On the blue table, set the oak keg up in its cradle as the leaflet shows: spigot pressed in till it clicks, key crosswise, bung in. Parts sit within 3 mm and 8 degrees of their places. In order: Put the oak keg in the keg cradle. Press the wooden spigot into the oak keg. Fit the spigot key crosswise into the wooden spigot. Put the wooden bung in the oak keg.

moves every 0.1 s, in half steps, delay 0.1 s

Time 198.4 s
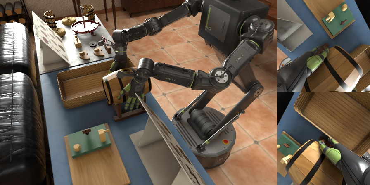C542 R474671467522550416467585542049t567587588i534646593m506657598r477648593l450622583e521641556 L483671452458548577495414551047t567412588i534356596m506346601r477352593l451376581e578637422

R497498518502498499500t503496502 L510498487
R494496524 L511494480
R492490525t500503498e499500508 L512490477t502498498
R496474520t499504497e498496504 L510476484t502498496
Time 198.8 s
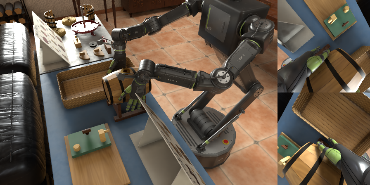C542 R473670472523550416467585542053t570584590i534646593m506657597r477648593l450624582e520641558 L485671448458548577494414550048t567414590i534356596m506346602r477352593l451376581e580636420

R498458513t499504497 L505458490t502498497
R500444506 L503444497t501499498
R500436503 L503434500
R501432502 L504430502
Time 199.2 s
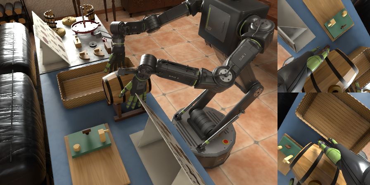C542 R472659473523550417467585542049t569588587i535646593m506657597r477648593l450624582e518636559 L485660446458548577494414550046t568412587i534356596m506346602r477352593l451376581e579631419

R501430502 L503430503
R502422499 L501424504
R502414499 L501416504
R503410497e490436485 L501408504e484442509
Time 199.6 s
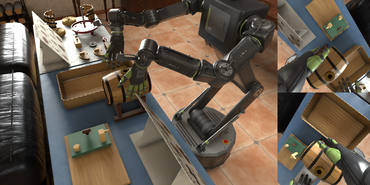C542 R472642473523550417467585542049t569588587i535646593m506657597r477648593l450624582e516627556 L485643447458548577494414550046t569412587i534356596m506346602r477352593l451376581e577623419

R503410497e494430490 L501408504
R504426499e496438493 L501426504
R504450499e499456493 L501450504
R501476502 L501476504
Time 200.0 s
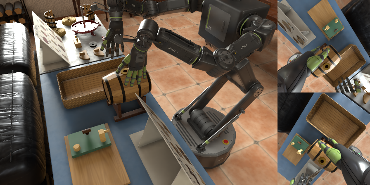C542 R472627472523550417467585542049t569588587i535646593m506657597r477648593l450624582e515614555 L485627447458548577494414550046t569412587i534356596m506346602r477352593l451376581e574613420

R501492502 L501492502
hold
hold
hold
hold
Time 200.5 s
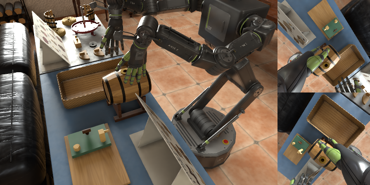C542 R472626472523550417467585542049t569588587i535646593m506657597r477648593l450624582e515613555 L485626447458548577494414550046t569412587i534356596m506346602r477352593l451376581e574612421

R505498503 L505498503
R505496503 L505496503
R504496505
hold
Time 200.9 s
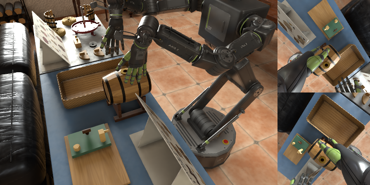C542 R473625472523550417467585542049t569588587i535646593m506657597r477648593l450624582e515613556 L485626448458548577494414550046t569412587i534356596m506346602r477352593l451376581e574612420

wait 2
Lt503506504i499501501m500498498
Lt506528517i496511512m500507507r502513513l501504505
Lt490560534i493520519m500523518r507563527l507529521
Lt456583533i492528520m500539522r512599500l521568514
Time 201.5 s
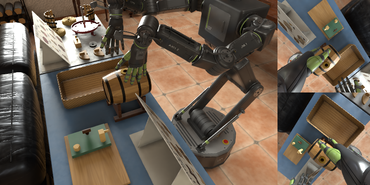C542 R473626473523550417467585542049t569588587i535646593m506657597r477648593l450624582e515614556 L485626448458548577494414550056t573428598i531364605m506350606r478361602l451379585e574612420

Lt444572519m500538515r511587457l526578478
Li497516508r504544448l517553457
Lt481519496i499509504m500511501l509515466
Lt493507498r501500492l503500487
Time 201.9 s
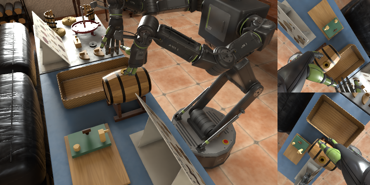C542 R473626473523550417467585542049t569588587i535646593m506657597r477648593l450624582e515614556 L485626448458548577494414550096t520508625i524391623m506392625r490460570l477462567e574612420

Ll501499496
Lr500500499l501500498 B503501494
B512503480
B523506462
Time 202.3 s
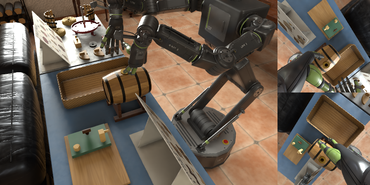C542 R472625474522550416468585542049t569588587i535646593m506657597r477648593l450624582e514614557 L484626449459548578495414550096t515512623i524394624m506394625r490460566l478461560e570612420

R493504498500502500500 B532508448
B536509442
B535508444
B529507453
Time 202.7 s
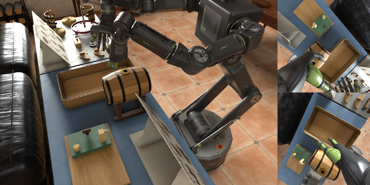C542 R452626490508550414476585547049t569588587i535646593m506657597r477648593l450624582e508614566 L460627463472548583502414550096t515512623i524394624m506394625r490460566l478461560e540612423

B519505468
B508502487
B501500498
B500500499
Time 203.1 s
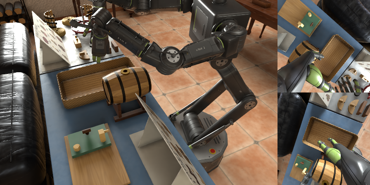C542 R444626500501550413479585549049t569588587i535646593m506657597r477648593l450624582e506614571 L450626473479548585507414550096t515512623i524394624m506394625r490460566l478461560e530613423

B502500496
B504501495
B505502493
L500500500 B505502491
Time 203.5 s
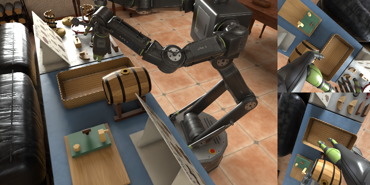C542 R443626501500550413480585549049t569588587i535646593m506657597r477648593l450624582e506614571 L449626474480548585507414550096t515512623i524394624m506394625r490460566l478461560e527612425

B506501490
B507502489
B507502488
B508502486
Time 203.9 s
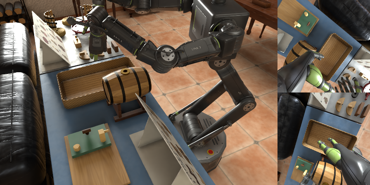C542 R441625505497550413481585550049t569588587i535646593m506657597r477648593l450624582e505614573 L446626478482548586509414550096t515512623i524394624m506394625r490460566l478461560e521612426

B509502486
B509503485
B509503484
B510503484
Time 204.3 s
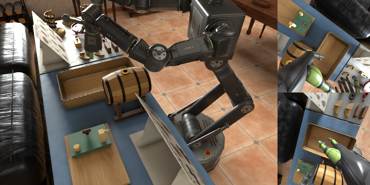C542 R436626511493550414483585550049t569588587i535646593m506657597r477648593l450624582e504614576 L440626484486548587511414550096t515512623i524394624m506394625r490460566l478461560e514612428

B510503484
B510503483
B510502483
B510502484
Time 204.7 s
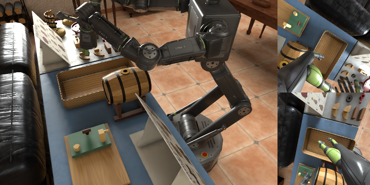C542 R432626518488550414486585551049t569588587i535646593m506657597r477648593l450624582e503614579 L434626490491548587514414549096t515512623i524394624m506394625r490460566l478461560e505612431

B510503484
B510503484
B509503485
B509502486
